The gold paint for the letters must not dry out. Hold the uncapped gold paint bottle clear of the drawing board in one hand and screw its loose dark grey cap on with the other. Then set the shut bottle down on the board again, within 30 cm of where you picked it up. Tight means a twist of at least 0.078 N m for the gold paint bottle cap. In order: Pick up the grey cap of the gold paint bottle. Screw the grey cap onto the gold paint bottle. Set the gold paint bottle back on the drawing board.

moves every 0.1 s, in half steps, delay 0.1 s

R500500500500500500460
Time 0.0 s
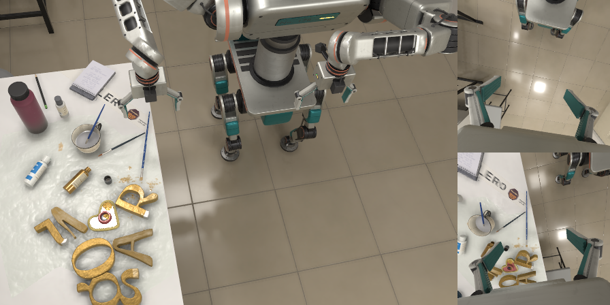C562 R464811444500600500598500521144e441730524 L593801451500600500598500521144e672747478

R490500492500500500460
R477500476500498500460
R455502455500496500500
R438506438500492500460
R423510422500492500460
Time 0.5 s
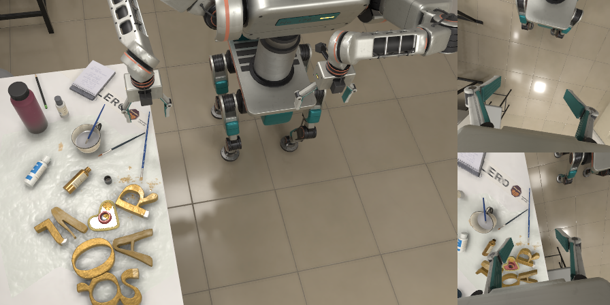C562 R460811440500600500598500522100e440731521 L593801451500600500598500521144e672747478

R414516416500490500470
R411522410500490500500
R409528409498490502500
R409538411498490502500
R411548412498490502500
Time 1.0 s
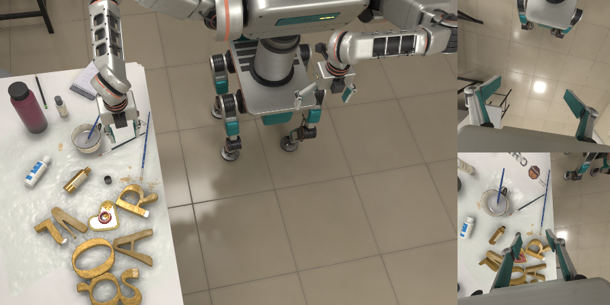C562 R443814423501600501596499529060e437739507 L593801451500600500598500521144e672747478

R419562421498490502500
R429574431498490502500
R446578449
R463574464496494503500
R480562479496494501500
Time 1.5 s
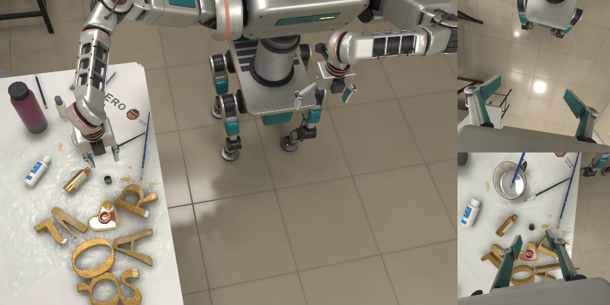C562 R429827409500600502594499535060e437750492 L593801451500600500598500521144e672747478

R490544490
R497528494
hold
hold
hold
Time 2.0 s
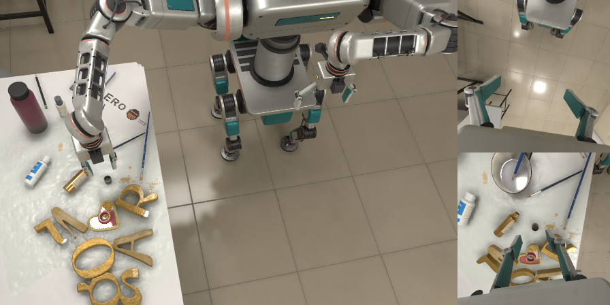C562 R427835407500600500593500537060e436755489 L593801451500600500598500521144e672747478

hold
R500514500500500500490
R502530500
R504550501
R506560499
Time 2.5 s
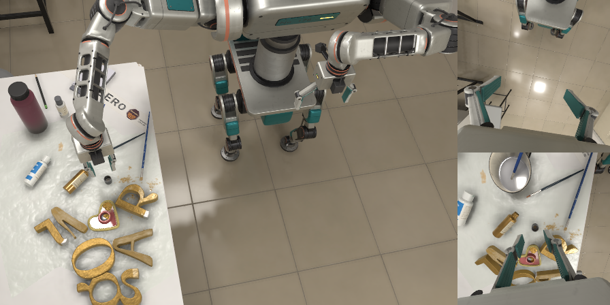C562 R427837407500600500593500537050e436756489 L593801451500600500598500521144e672747478

R506566501
R504566499
R502560502
R502552500
R502538500
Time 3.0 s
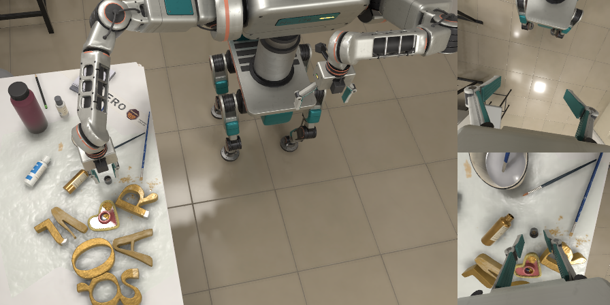C562 R428850407500600501593500537050e435760487 L593801451500600500598500521144e672747478

R502528500
R500516500
hold
R500504500500500502500
R500502500500500502460
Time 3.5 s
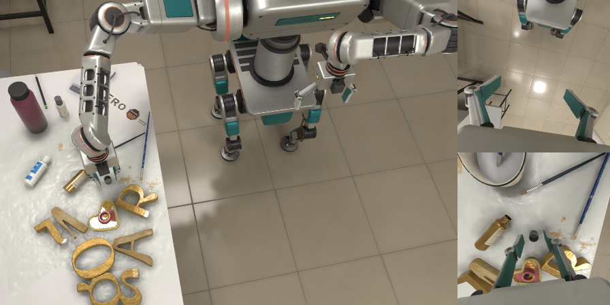C562 R428855407500600500593500537050e434763486 L593801451500600500598500521144e672747478

R500500500500500502460
R500500500500500500460
R500500500500500500460
R500500500500500500475
hold
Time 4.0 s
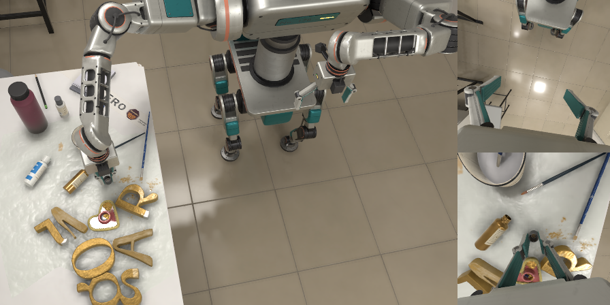C562 R428855407499600500593500537023e435762486 L593801451500600500598500521144e672747478

hold
hold
hold
Le500480510
Le501470516
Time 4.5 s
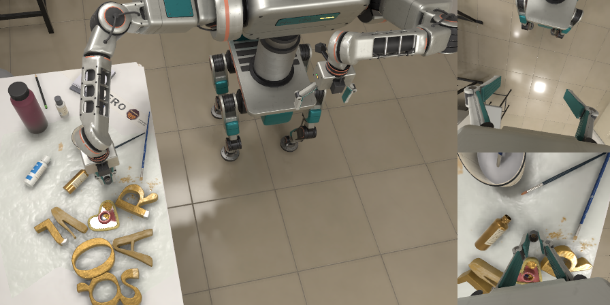C562 R428855407499600500593500537023e435762486 L593801451500600500598500521144e672747478

R502490502 L500502498502498502460e499468516
R505470503 L495506495509496506460e496492503
R513448504498496498500 L490512490516492511460
R525432504491486497500 L485518486526488518460
R536428508485476495500 L481522483532484521460
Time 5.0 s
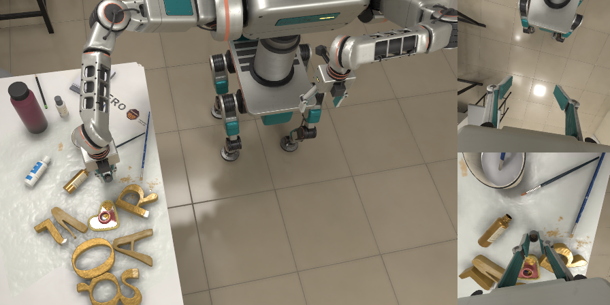C562 R429850407500600499593501538023e434761488 L592802450496600505597502523098e672744479

R549430512479466494500 L476522480537482524461
R557436512477462494500e467514575 L474524478539482526500
R565442513474458492500e472512570 L472526479539482528500
R572446514474458492500 L474526478539480528500
R576450517474458492500 L474526478539480528500
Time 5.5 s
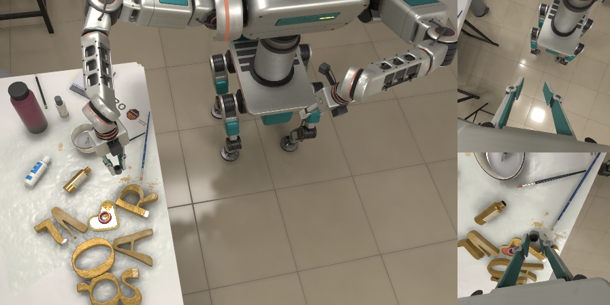C562 R439836409505599484581505558023e428762502 L587807446478593529593510536050e671756474

R578456517474458492500 L473526476539480526500
R580458516474458492500 L473526474539480526500
R582462518474458490500 L473524476539480528500
R582464518474458490500 L471524477539480528500
R582468518474458490500 L473524476539480528500
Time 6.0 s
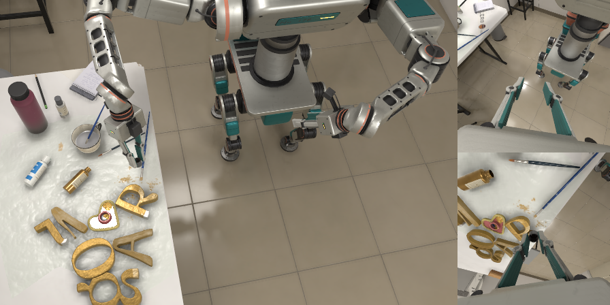C562 R455828412516594469562514577023e426761513 L582812442457576549584514552050e669771470

R584470517474458492500 L473524474539480528500
R584472517474458492500 L473524476541480527500
R587472519474458492500 L471522477541480527500
R587476519474456492500 L471522477541480527500
R587478519474456490500 L471522475539480528500
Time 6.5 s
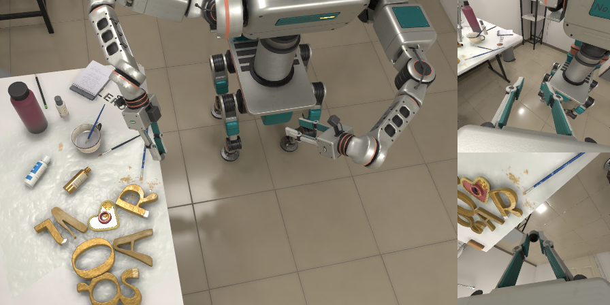C562 R472822416531586460538527588023e424762521 L577816437438551560574511567050e665786468

R586480517472456491500 L471522475539480528500
R588480517472458491500 L471522475539480526500
R588482517472458493500 L471522475539480526500
R590484516474458492500 L471522475539480528500
R591484518474458492500 L471522475541480527500
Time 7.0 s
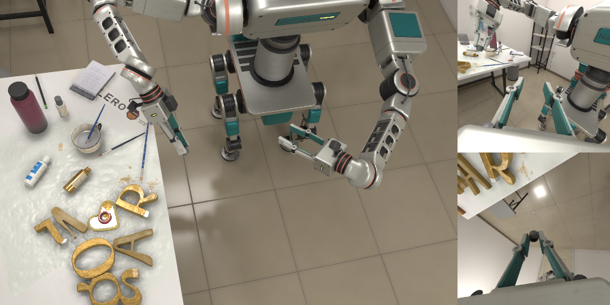C562 R490818419548576456514543589023e423766525 L571821432423522560563504578050e658800468

R590486516474458492500 L471522473541480527500
R590488516472458491500 L469520473541480527500
R590490516472458491500 L469518473539480528500
R590494516472458491500 L469518475539480526500
R590494514472458493500 L467518475541480525500
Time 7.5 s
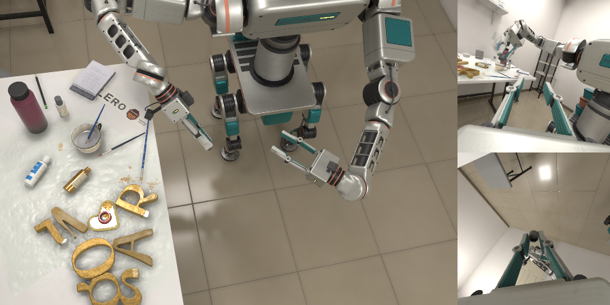C562 R508815422564565459491559580023e422772522 L565825427415490551552491585050e649813471

R590498514474458492500 L467518475541480525500
R590500513474458492500 L465516476541480527500
R589504511474458492500 L466512478539480526500
R587506509474460492500 L466508482535482524500
R576508507476464492500 L471504485530484519500
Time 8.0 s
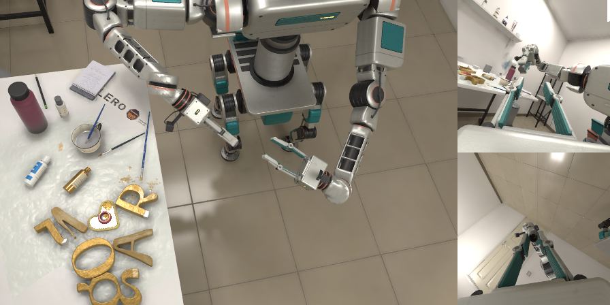C562 R526815425577555469473573563023e422779513 L558827423413463533544476587050e642824476

R563512503481470493500 L476500490523488516500
R549512499485478495500 L483498495516492511500
R534510498489484496500 L491496497509494506500
R520508498
R510504498496494499500
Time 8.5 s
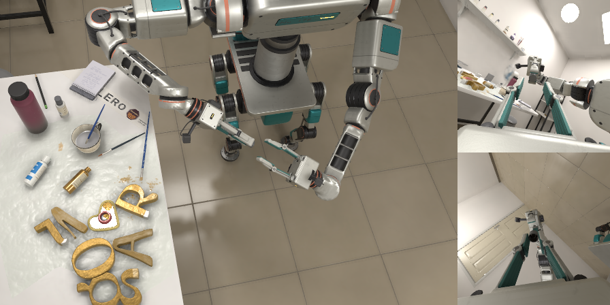C562 R537817425584549478466581548023e424786503 L554827421415451522540468586050e641832480

R504502499
hold
hold
hold
L486492502
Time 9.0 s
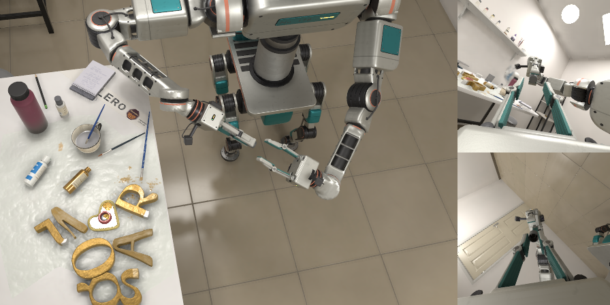C562 R537818425585549478465581547023e425787501 L554827421415451521540468586050e643833480

L471486507502500500500
L461478509
L459478509502498498500
L467480506e506502499
L474486505e508498497
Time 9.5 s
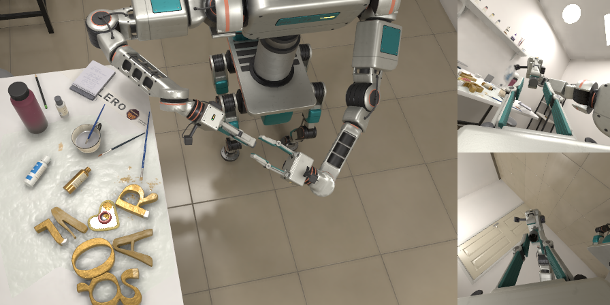C562 R537818425585549479465581547023e425787501 L548824422415452521540467586050e642834481

L484490503
hold
L496498501
L498500500500500500460
L500500500500500500460
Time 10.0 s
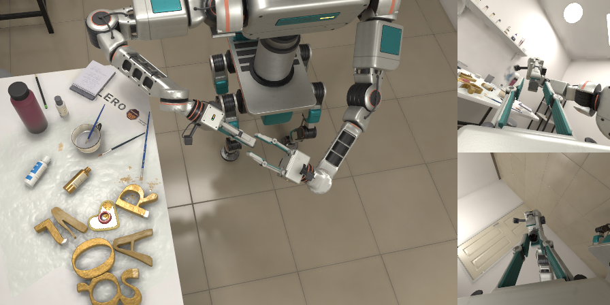C562 R537818425585549478465581547023e425787501 L545822423415452520539467586050e643834481

L500500500500500500460
L500500500500500500473
L500500500
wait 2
R500500500500500500537
hold
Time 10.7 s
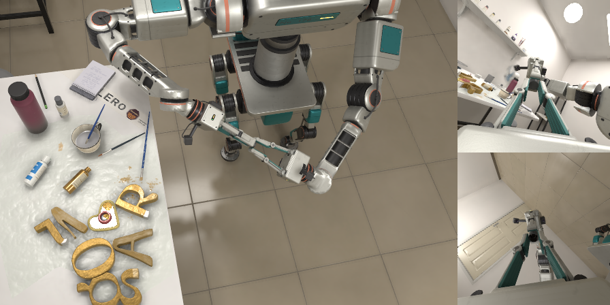C562 R537818425585549478465581547023e425787501 L545822423415452520539467586023e643834481

hold
hold
hold
hold
R490496502
R470488505
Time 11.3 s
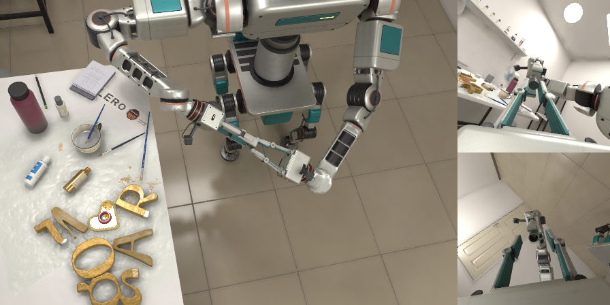C562 R537818425585549478465581547060e425787501 L545822423415452520539467586023e643834481

R440480507501502506500
R410476506501502516500
R385476504501504526500 L500498502499500496500
R370480501500506533500 L502498502498500488500
R360486499499506539500 L507496503496498478500
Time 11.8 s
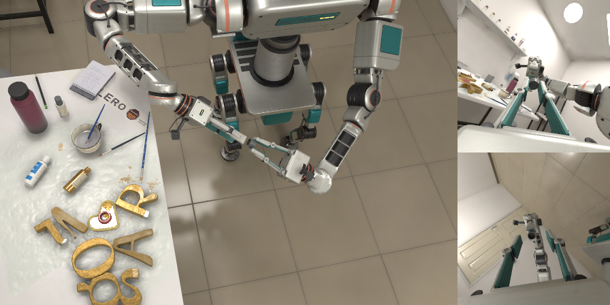C562 R525814426581554477461579547060e423781509 L545822423414452520539466586023e643834481

R355490495499506541500 L511492504494496468500
R353496494499506543500 L515490505493496461500
R352500492499506543500 L518488507492496455500
R352504490499508543500 L518488507492496453500
R352508488499508543500 L518488509491496451500
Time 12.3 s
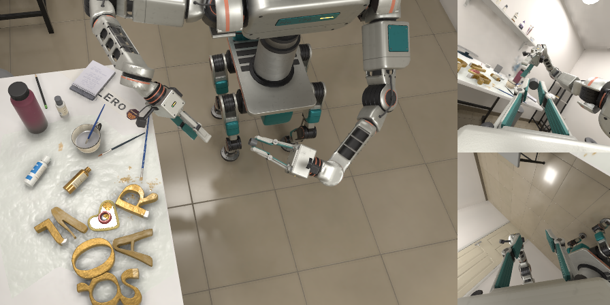C562 R497812425563573473444567549060e422774520 L547821424406472520530462588023e658832479

R351510486499508543500 L518488507491496451500
R351514484501508542500e501492506 L518488507491496449500
R351518484501508542500 L519488507491496449500
R352522482499508543500 L519488507491496449500
R352524480499506543500 L519488507491496451500
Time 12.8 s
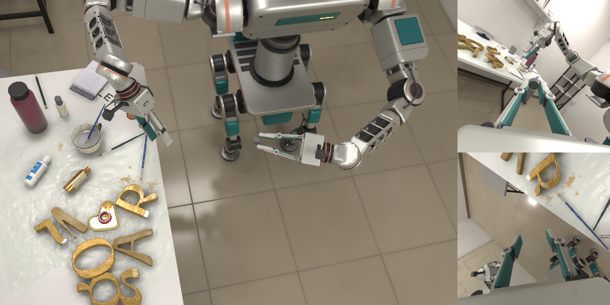C562 R468814423539587471430549552060e422771523 L551818425402506518514460591023e674817474

R354528479499506543500 L519486507489496451500
R356534477500508545500 L521486506491496451500e518364487
R357538475500508545500 L519486507491496449500
R359544474500508545500 L521486506491496449500
R363552472499508543500 L521488506491496449500
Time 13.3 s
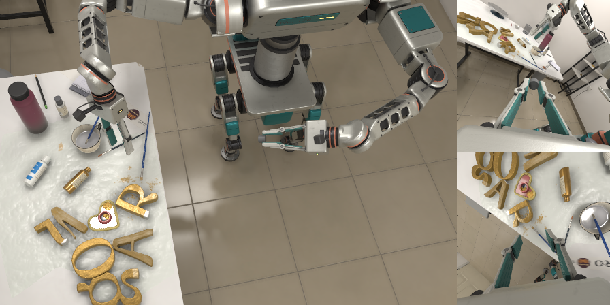C562 R439820419512594469421528555060e422770522 L554816427409539513498464593023e680792471

R370560468498508543500 L521488506491496449500
R383568468497506541500 L521486506491496449500
R403568469498506535500 L522486508491496449500
R426568473499504529500 L521486506491496449500
R451558476 L521486506492496453500
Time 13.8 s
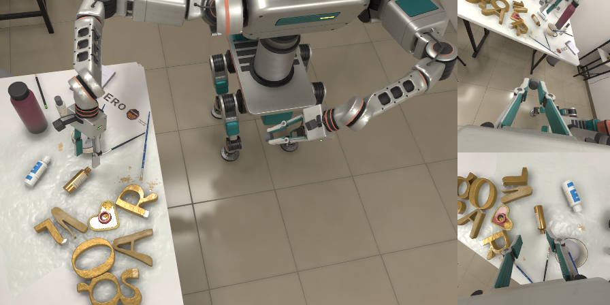C562 R414831413485594469419507559060e422773518 L559813428428569508485474595023e675767472

R471546483498502513500 L519486505492496457500
R486528488 L517488503493496463500
L513490504495498470500
L509494503496498480500
R500504498
